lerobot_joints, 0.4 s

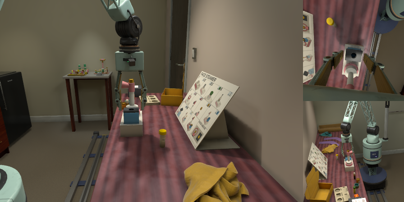R joints 44 22 122 0 36 -43, 463 -417 146, 0 0 -100, 1 100 0, 89. Torso joints 21. Base. Camera -388 -441 423, 95 -8 -29, -8 -100 0
{"j1.pos": 43.9, "j2.pos": 21.8, "j3.pos": 121.7, "j4.pos": 0.1, "j5.pos": 36.3, "j6.pos": -43.3, "grip.pos": 50, "t1.pos": 20.7, "forward.pos": 0.0, "left.pos": 0.0, "turn_left.pos": 0.0}

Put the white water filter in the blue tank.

{"j1.pos": 50.6, "j2.pos": 20.8, "j3.pos": 120.6, "j4.pos": 0.1, "j5.pos": 38.3, "j6.pos": -49.9, "grip.pos": 32, "t1.pos": 20.8, "forward.pos": 0.0, "left.pos": 0.0, "turn_left.pos": 0.0}
